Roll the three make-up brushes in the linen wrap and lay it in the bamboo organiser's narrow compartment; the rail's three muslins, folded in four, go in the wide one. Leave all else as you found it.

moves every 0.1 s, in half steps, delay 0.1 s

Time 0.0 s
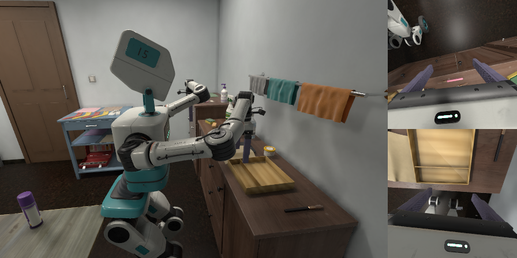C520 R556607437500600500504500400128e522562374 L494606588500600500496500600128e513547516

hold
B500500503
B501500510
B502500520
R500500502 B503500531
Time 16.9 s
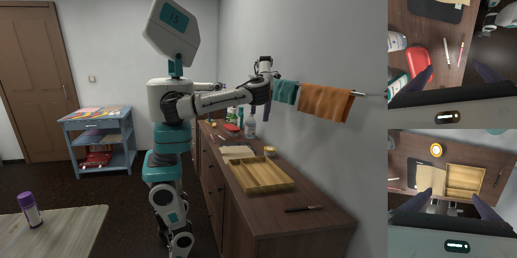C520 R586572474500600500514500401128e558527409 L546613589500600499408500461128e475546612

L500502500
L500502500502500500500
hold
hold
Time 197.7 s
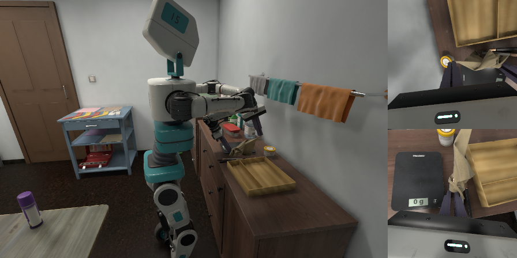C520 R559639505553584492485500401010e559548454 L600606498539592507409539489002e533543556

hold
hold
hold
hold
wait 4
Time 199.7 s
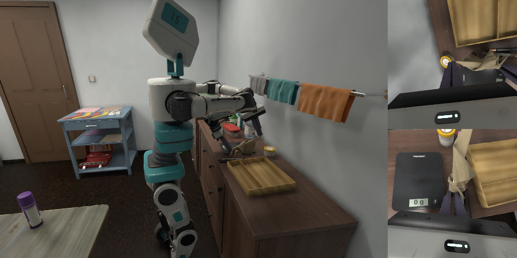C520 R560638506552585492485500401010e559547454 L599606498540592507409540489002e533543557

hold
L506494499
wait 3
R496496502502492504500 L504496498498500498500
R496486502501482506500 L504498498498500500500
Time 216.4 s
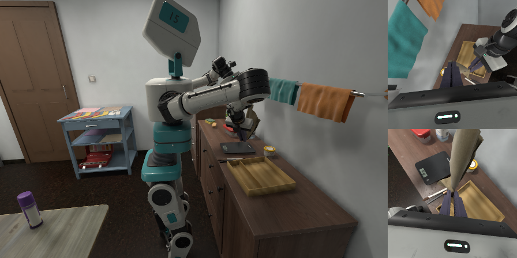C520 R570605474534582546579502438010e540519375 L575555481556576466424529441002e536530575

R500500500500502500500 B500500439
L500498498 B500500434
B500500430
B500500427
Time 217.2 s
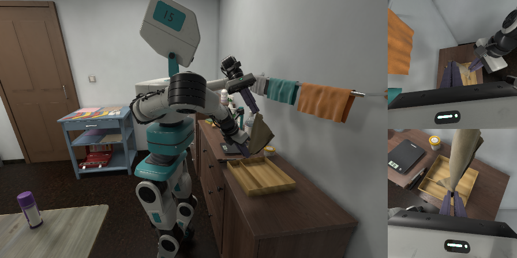C520 R559605427551582526543502410010e490519351 L567555432536576445407529480002e573530532

B500500419
B500500418
B500500418
B500500419
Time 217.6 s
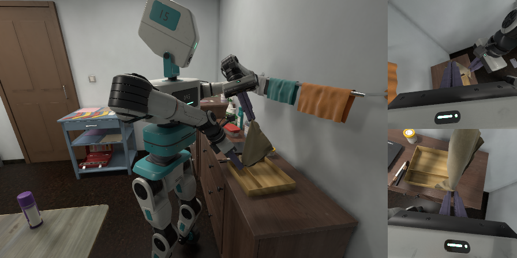C520 R544606404556582512519502402010e458519347 L553555406520576438404529504002e584530502

B500500421
B500500423
R500500502 B500500426
B500500429
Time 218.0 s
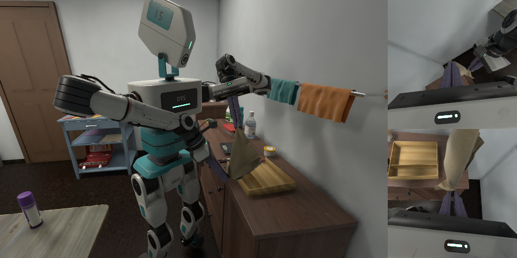C520 R525605386557582499495502400010e428519352 L534555386505576435408529527002e587530472

B500500433
B500500436
B500500441
B500500446
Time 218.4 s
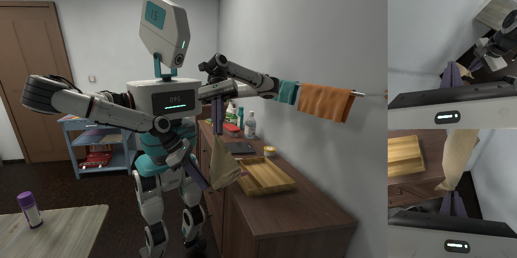C520 R506605376556582487475502403010e404519361 L515555374492576435415529545002e584530447

L502498500 B500500451
B500500457
B500500463
B500500469
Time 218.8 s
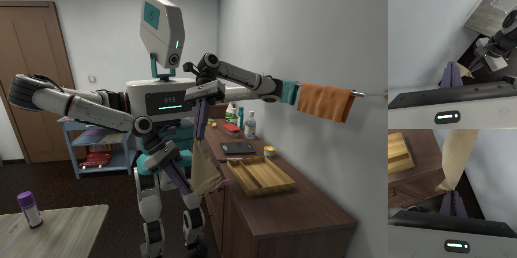C520 R492605371554582480462502407010e389519370 L501555367483576437422529556002e580530431

R502500500 L502500502 B500500475
B500500482
R502502500500498500500 B500500489
R502502500
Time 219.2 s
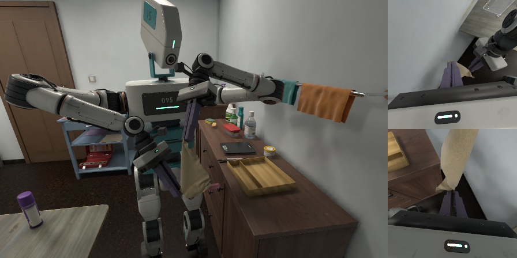C520 R487605369552582477457502410010e384519375 L495555366479576438426529560002e577530424

B507500499
B519500500
B533500500
B544500500
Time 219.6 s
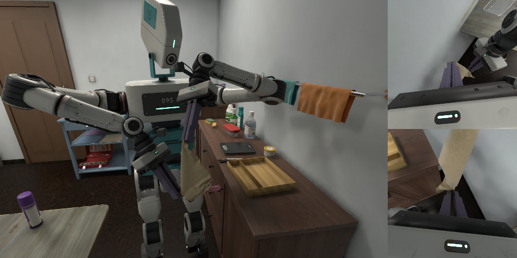C520 R489605362552582477457501410010e386519368 L497555359479575438426530560002e579530417

B553500500
B558500500
B559500500
B556500500
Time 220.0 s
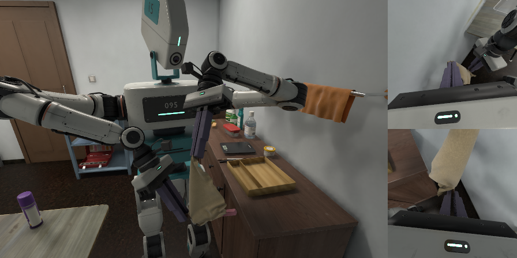C520 R496606337552582477457502410010e393519344 L504555334479576438426529560002e587530393

B550500500
B541500500
B529500500
B515500500
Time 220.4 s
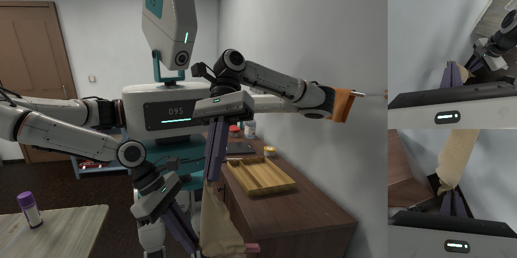C520 R501606319552582477458502409010e398519325 L510555315479576438426529560002e592531374

L500496504498500500500 B503500502
B498500509
B499500518
B500500528
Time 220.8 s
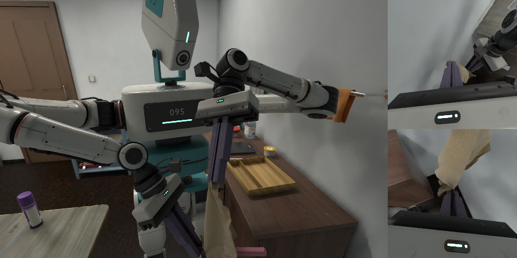C520 R504605320553582478460502408010e401519323 L513555316481575437424530558002e593531377

R502502498 L502502498 B501500537
L502500502 B501500545
B500500552
R502500500 B500500559
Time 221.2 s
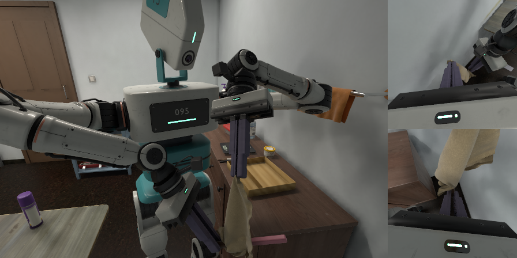C520 R518606324555582486473502404010e416519313 L527555322490575435417529547002e599531394

B500500565
B500500569
B500500573
L502498502 B500500576
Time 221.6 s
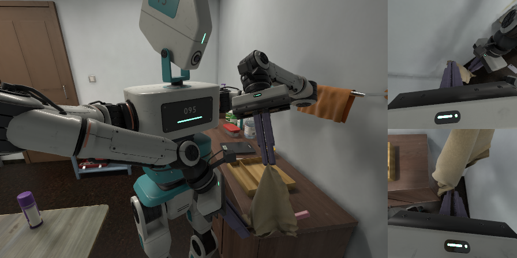C520 R538606335557582498494502400010e441519303 L548555335504575434409529529002e602531420

L502498502500498500500 B500500578
B500500579
B500500578
B500500576
